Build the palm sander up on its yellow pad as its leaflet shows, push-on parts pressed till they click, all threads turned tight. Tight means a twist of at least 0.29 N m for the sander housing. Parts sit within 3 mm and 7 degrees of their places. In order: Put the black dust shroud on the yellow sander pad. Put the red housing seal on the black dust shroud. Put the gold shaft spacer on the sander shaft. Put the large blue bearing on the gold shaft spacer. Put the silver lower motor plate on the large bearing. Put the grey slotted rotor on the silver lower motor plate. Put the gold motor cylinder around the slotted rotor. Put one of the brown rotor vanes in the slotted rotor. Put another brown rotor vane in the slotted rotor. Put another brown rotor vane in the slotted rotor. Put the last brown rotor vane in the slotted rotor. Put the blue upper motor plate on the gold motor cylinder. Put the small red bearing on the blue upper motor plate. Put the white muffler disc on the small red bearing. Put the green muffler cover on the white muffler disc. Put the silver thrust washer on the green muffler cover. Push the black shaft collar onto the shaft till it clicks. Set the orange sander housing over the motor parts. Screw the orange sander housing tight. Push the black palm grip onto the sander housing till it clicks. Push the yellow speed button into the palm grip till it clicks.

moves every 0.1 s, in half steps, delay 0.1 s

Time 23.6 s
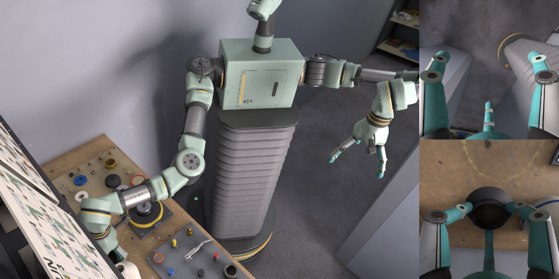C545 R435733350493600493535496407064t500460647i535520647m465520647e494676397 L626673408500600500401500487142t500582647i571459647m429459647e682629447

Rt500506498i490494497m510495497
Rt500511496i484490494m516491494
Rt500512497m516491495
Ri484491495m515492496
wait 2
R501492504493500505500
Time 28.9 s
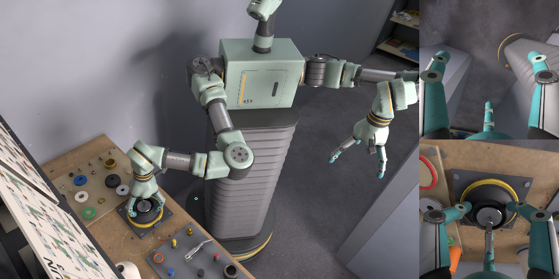C545 R458728394493600493535496407071t500456646i538522646m462521646e531673401 L626673408500600500401500487142t500582647i571459647m429459647e682629447

R497472505
R495456515
R491450528500498500500i499500500m501500500
R488458535502486500500t500504500i494497500m505497500
R487474537504474499500t500500501i499500500m500500501
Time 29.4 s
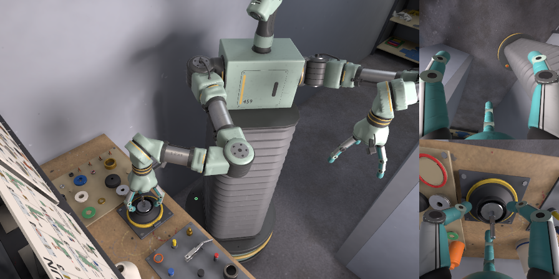C545 R457720397493600493537496407070t500457646i537521646m463521646e530666399 L626673408500600500401500487142t500582647i571459647m429459647e682629447

R484490542506464497500t500500501
R483500548506458497500t500499500
R478506557506456497500m499501500
R478508563506454497500
R476510568506454497500
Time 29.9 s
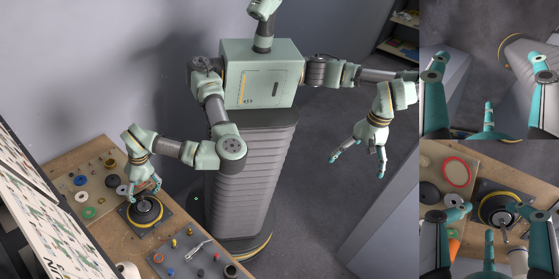C545 R453720407497600495562498421070t500457647i537522646m463522647e523660396 L626673408500600500401500487142t500582647i571459647m429459647e682629447

R477510570506454497500
R475510570506454499500
R476510568506454499500e448486492
R478510563506458499500e450488493
R480508557504462497500
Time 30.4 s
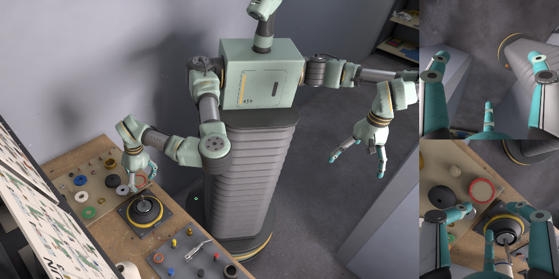C545 R449723420499600498583500445070t500457647i537522646m463522647e512657393 L626673408500600500401500487142t500582647i571459647m429459647e682629447

R484506544504472497500
R490504531504482499500
R493502518502490500500
hold
R499498506500496500500
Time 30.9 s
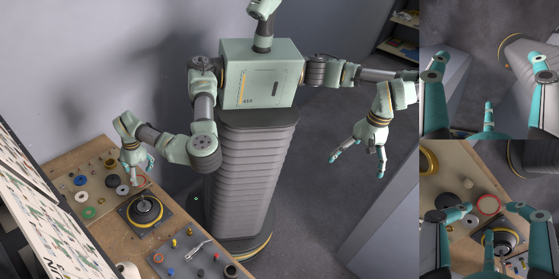C545 R447724426500600500590500457070t500457647i537522646m463522647e506656393 L626673408500600500401500487142t500582647i571459647m429459647e682629447

R499498504
hold
hold
hold
R500510502
R501524504
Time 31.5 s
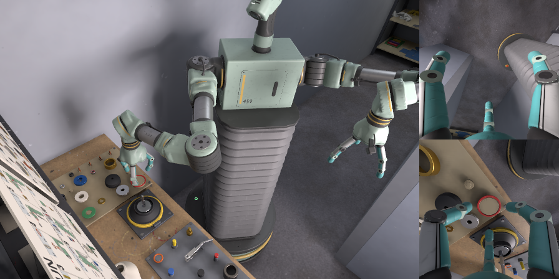C545 R446724427500600500591500457070t500457647i537522646m463522647e506656393 L626673408500600500401500487142t500582647i571459647m429459647e682629447

R501540504
R499550504
R498546502
R498536502
R500520502
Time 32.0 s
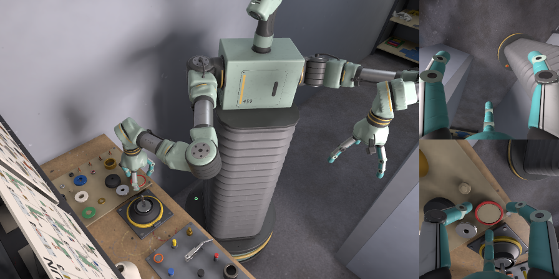C545 R446733427500600500591500458070t500457647i537522646m463522647e506665394 L626673408500600500401500487142t500582647i571459647m429459647e682629447

hold
R500502502
Rt500504500i497498500m504498500
Rt500512500i490494500m511494500
R498498502t500512500
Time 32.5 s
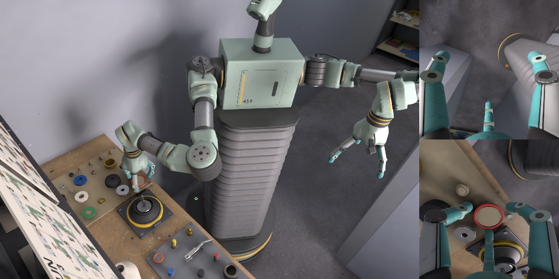C545 R447734427500600500591500458063t500461647i534520646m465520647e507667394 L626673408500600500401500487142t500582647i571459647m429459647e682629447

Rt500502500i498499500m503498499
Rt500504499i495497499m506496498
Rt500505498i493496498m507495497
Rt500507498m508495498
Ri493496498
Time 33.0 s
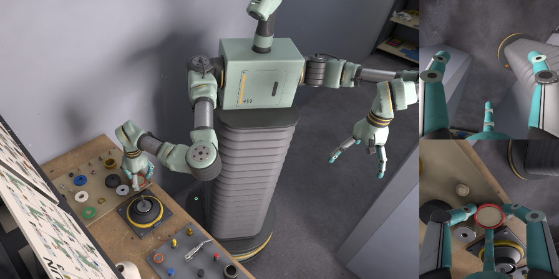C545 R446734427500600500591500457053t500466646i530518646m470518646e507667394 L626673408500600500401500487142t500582647i571459647m429459647e682629447

hold
hold
R500484502
R500466502
R498434502
R500406500
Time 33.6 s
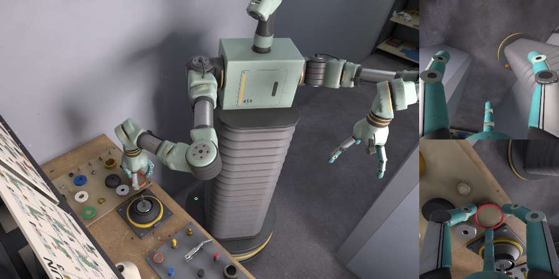C545 R447730427500600500591500457053t500466646i530517646m470518646e506662393 L626673408500600500401500487142t500582647i571459647m429459647e682629447

R505386485
R512382465
R522400435
R531424408
R537450387e584478514
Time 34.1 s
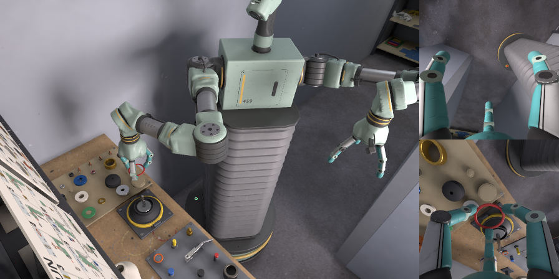C545 R449709418500600500591500457053t500466646i530517646m470518646e514644393 L626673408500600500401500487142t500582647i571459647m429459647e682629447

R540470378e580496515
R539486383
R534498400
R522510433
R510520466
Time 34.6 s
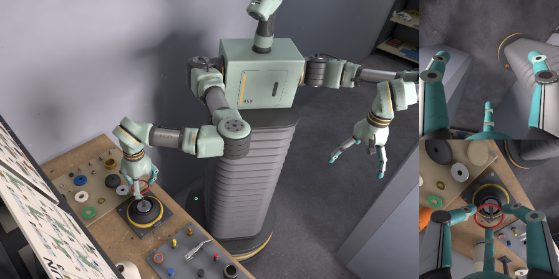C545 R457707396500600500591500457053t500466646i530517646m470518646e526645396 L626673408500600500401500487142t500582647i571459647m429459647e682629447

R502518489
hold
hold
hold
hold
R500506502
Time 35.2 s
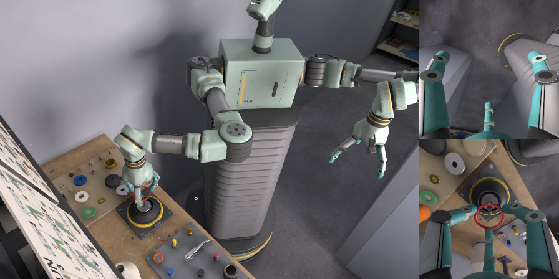C545 R457709394500600500591500458053t500466646i530517646m470518646e527648396 L626673408500600500401500487142t500582647i571459647m429459647e682629447

R500518502
R500534502
R498548500
R498560502
R498562502
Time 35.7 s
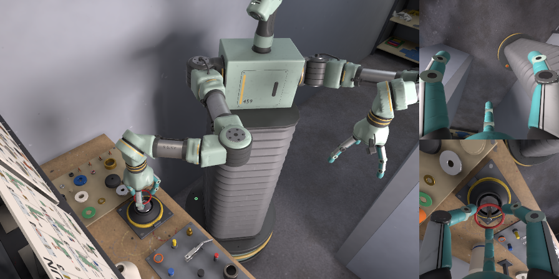C545 R458716394500600500591500458053t500466646i530517646m470518646e527654396 L626673408500600500401500487142t500582647i571459647m429459647e682629447

R498552502m506495499
R498538502t500504499i495497499m505496499
Rt500501500i498499500m502499500
R498508502t500499500i501500500m500501500
Rt500498500i502501500m498501500
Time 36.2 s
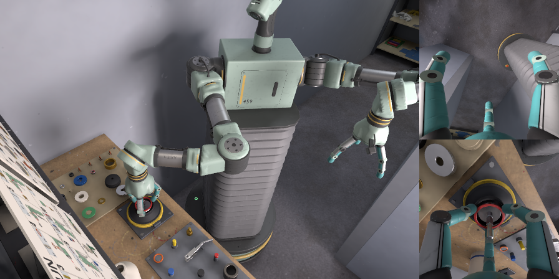C545 R458724394500600500591500457055t500465647i531518647m469518647e527661397 L626673408500600500401500487142t500582647i571459647m429459647e682629447

Rt500497500i503502500m497502500
Rt500497500
hold
hold
Rt500499500
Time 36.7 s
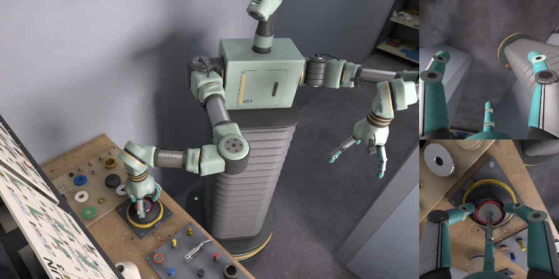C545 R458724394500600500591500457061t500462647i533519647m466520647e527661397 L626673408500600500401500487142t500582647i571459647m429459647e682629447

hold
Ri501500500
hold
hold
R498494502
R498492502
R498492502
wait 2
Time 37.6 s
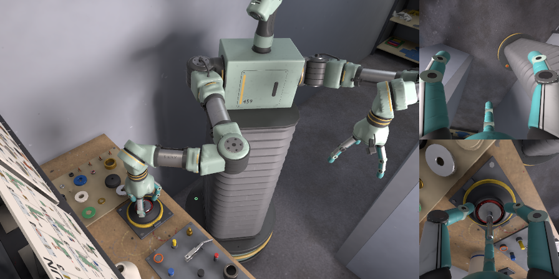C545 R458723394500600500591500458062t500461647i534519647m466520647e527661397 L626673408500600500401500487142t500582647i571459647m429459647e682629447

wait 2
Rt500493502i505503502m494503502
Rt500481503i517510503m482510503
Rt500468502i529517501m471517501
Rt500464498i531518498m469518498
Rt500475497i522513497
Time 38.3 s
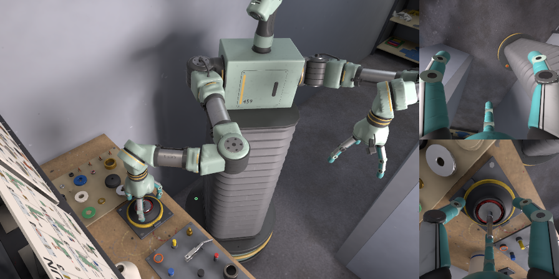C545 R457723394500600500591500457122t500431649i559534649m440535650e527661397 L626673408500600500401500487142t500582647i571459647m429459647e682629447

Rt500487497
hold
hold
hold
R500484502t500506500i497498499m503498499
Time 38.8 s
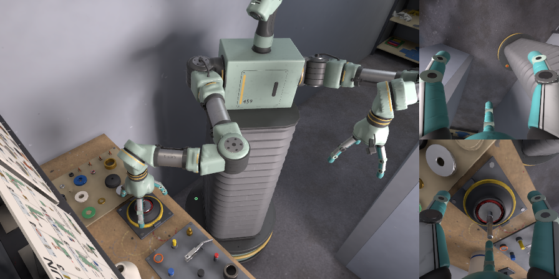C545 R457723394500600500591500457142t500418646i570541647m430541647e527661397 L626673408500600500401500487142t500582647i571459647m429459647e682629447

R498466502t500513500i490494499m510494499
R491438504t500512500i490494500
R481416506500502500500t500510500i490494500m509494500
R467416510500510500500t500506500i490494500m510494500
R456430515500524498500t500505500i490494500m511494500
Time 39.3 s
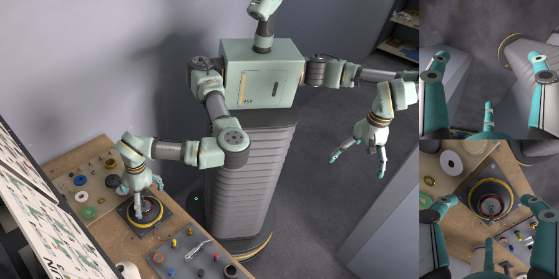C545 R455712395500600500590500456116t500433647i557533647m443533647e525651395 L626673408500600500401500487142t500582647i571459647m429459647e682629447

R444450517500546498500t500505500i490494500m510494500
R434466519500568500500t500506500i490494500m510494500
R423478521500582500500t500507500i490494500m511494500e422512488
R411488525500588500500t500508499i490494499m511494499e410520489
R402492529500590500500t500509500i490494495m510494495
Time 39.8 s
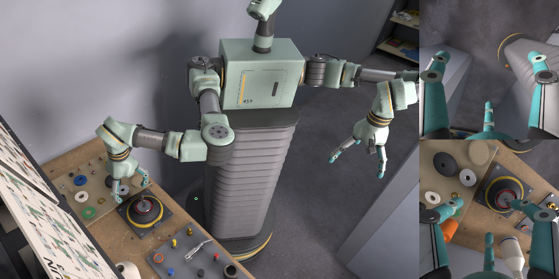C545 R442705398500600500562499422086t500443647i542524646m459524646e511648393 L626673408500600500401500487142t500582647i571459647m429459647e682629447

R400498529500590500500t500509500i489494491m510494490
R408504528500590500500t500509500i488493487m511493487
R419512524500588500500t500511496i490494490m510494490 L498496502
R431530521500570500500t500512492i492496494m505497495
R442546517500548502500t500512489i497499498m503498498
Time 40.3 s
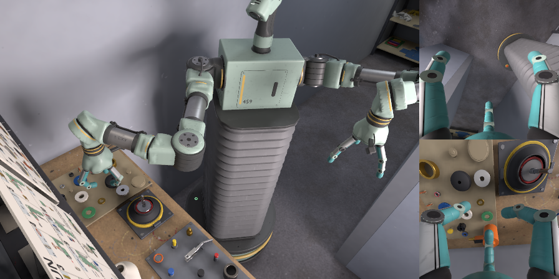C545 R424707403501600500506500400051t500459643i526515633m474515633e492657393 L626673408500600500401500487142t500582647i571459647m429459647e682629447

R456574515500526502500t500512490i497499500m503499500
R471594510t500510493
R485592507t500504500i498498499m502499499
R493576505498502500500t500498503i495497498m505497498
R499552504t500497501i500499500m501499500
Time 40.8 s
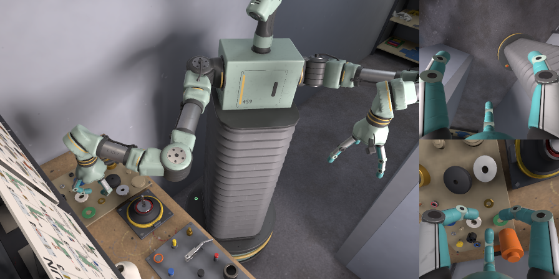C545 R417723404500600500494500400038t500470635i522513632m477513632e486674397 L626673408500600500401500487142t500582647i571459647m429459647e682629447

R501532504t500501497i501501501m500500501
R500516502t500503497
Rt500503498
R500502502t500503499
hold
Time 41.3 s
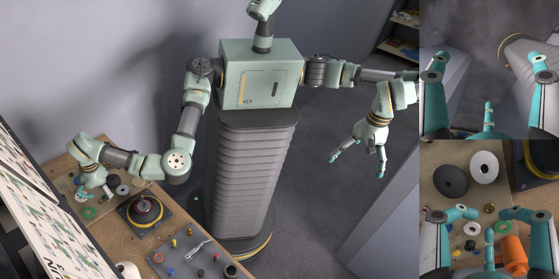C545 R417728404500600500494500400038t500472633i523513633m478513633e486678398 L626673408500600500401500487142t500582647i571459647m429459647e682629447

hold
hold
R500508502
R500522502
R500540502
R501550504
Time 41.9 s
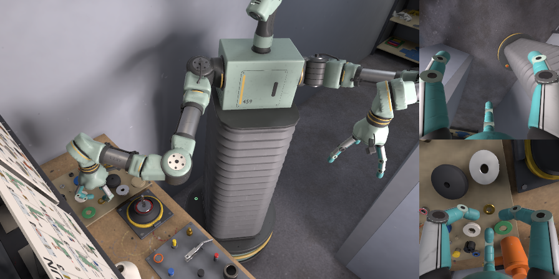C545 R417730404500600500494500400037t500473632i523513633m478513633e486681399 L626673408500600500401500487142t500582647i571459647m429459647e682629447

R500546502
R500534502
R500518502
hold
hold
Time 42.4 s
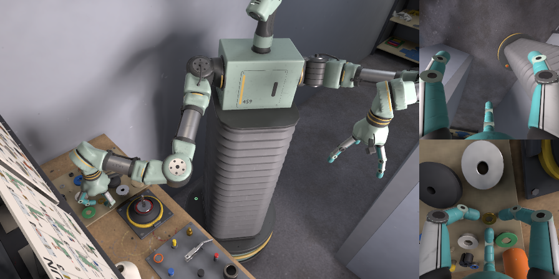C545 R417738404500600500494500400037t500473632i523513633m478513633e486687402 L626673408500600500401500487142t500582647i571459647m429459647e682629447

Rt500504500i496498500m504498500
Rt500512500i490494500m510494500
Ri490494500m510494500
Rt500504500i496497500m501499500
Rt500499499i498498498m502499498
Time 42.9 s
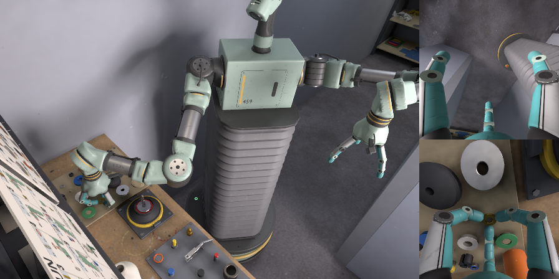C545 R417738404500600500494500400021t500482633i516510633m484509633e486687402 L626673408500600500401500487142t500582647i571459647m429459647e682629447

Rt500500497i496497496m504498496
Ri497498497
R500498502t500503499i496498498m505497498
hold
hold
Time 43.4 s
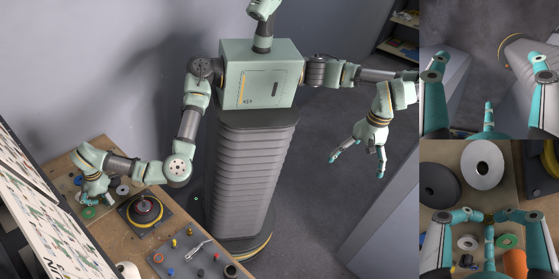C545 R417738404500600500494500400020t500481632i516508632m485509632e486687402 L626673408500600500401500487142t500582647i571459647m429459647e682629447

R500484502m504497498
R504466501
R514436497
R531412494
R559402487
R586406480
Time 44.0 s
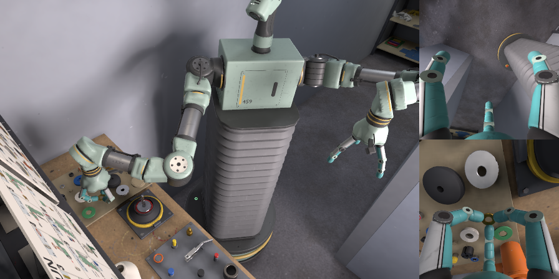C545 R420729404500600500494500400020t500481632i515508632m485509632e490677397 L626673408500600500401500487142t500582647i571459647m429459647e682629447

R605420474
R617430472
R621438471
R623442470e621448503
R613452472
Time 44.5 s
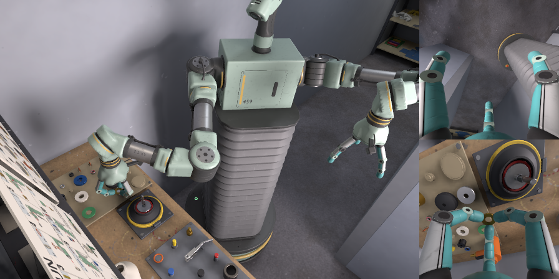C545 R442713398500600500494500400020t500481632i515508632m485509632e513665394 L626673408500600500401500487142t500582647i571459647m429459647e682629447

R599464477
R566488485
R535508491t500503498i496499498m503496497
R510516498
hold
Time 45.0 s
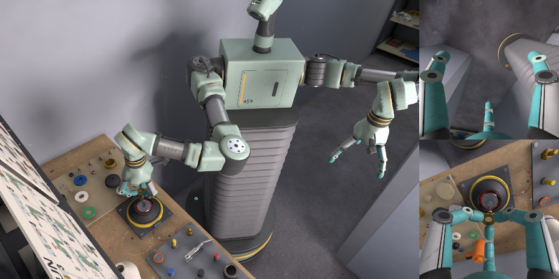C545 R458709394500600500494500400020t500481632i515508632m484509632e526663397 L626673408500600500401500487142t500582647i571459647m429459647e682629447

hold
hold
Rt500502498i498499499m503497498
hold
R500502502
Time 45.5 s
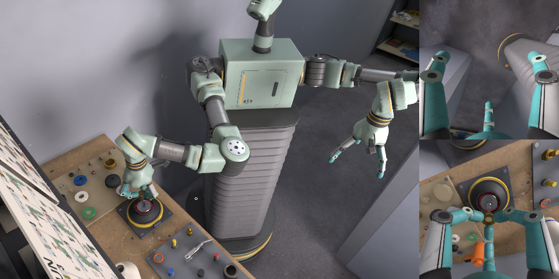C545 R458711394500600500494500400020t500481632i515508632m484508632e526664397 L626673408500600500401500487142t500582647i571459647m429459647e682629447

R500512502t500502499
R500528502
R498546502
R498562502
R498570502
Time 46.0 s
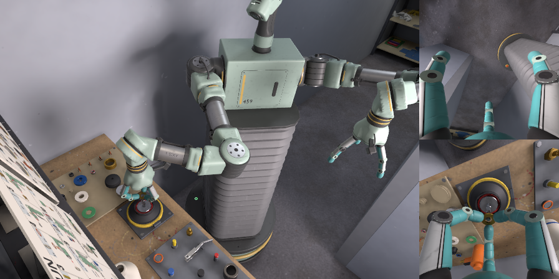C545 R458716394500600500494500400020t500481632i515508632m484508632e526670398 L626673408500600500401500487142t500582647i571459647m429459647e682629447

R498566502
R498552502
R498534502t500501499i499500499m501499499
Rt500499500i500499500m501500500
R500506502t500498500i501501500m499501500
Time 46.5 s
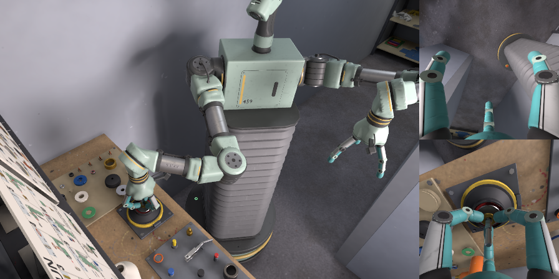C545 R458727394500600500494500400020t500481632i515509632m484508632e526680401 L626673408500600500401500487142t500582647i571459647m429459647e682629447

Rt500497500i503501500m497502500
Rt500497500i504502500m496502500
Ri504502500m497502500
Ri503502500m498502500
hold
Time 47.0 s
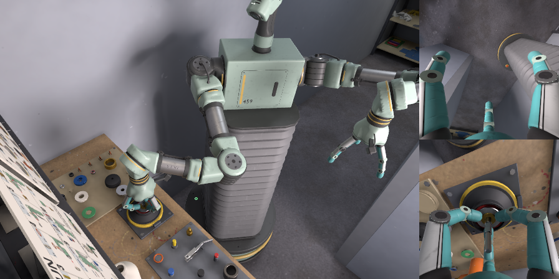C545 R458728394500600500494500400028t500477632i519510632m480510632e526680401 L626673408500600500401500487142t500582647i571459647m429459647e682629447

Rt500499501
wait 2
R498482502
R496464503
R492430502
R486404503t500499500i501501501m499501501
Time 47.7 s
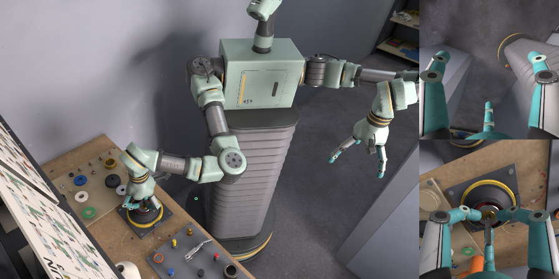C545 R458723394500600500494500400031t500476633i520511632m480511632e526676400 L626673408500600500401500487142t500582647i571459647m429459647e682629447

R466400502500498502500
R446416504498494502500
R422448505498482509500i501501500m499501500
R401474507494472513500
R383498506493468518500
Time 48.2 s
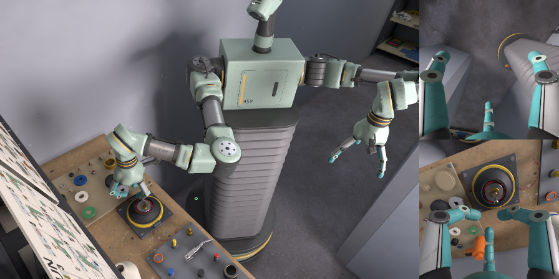C545 R447709394496600498502498400033t500475633i522512633m479512633e517663395 L626673408500600500401500487142t500582647i571459647m429459647e682629447

R369510507491466518500e403522494
R363518506491468518500
R359520507491468518500
R359520509491468518500
R359520509489468518500
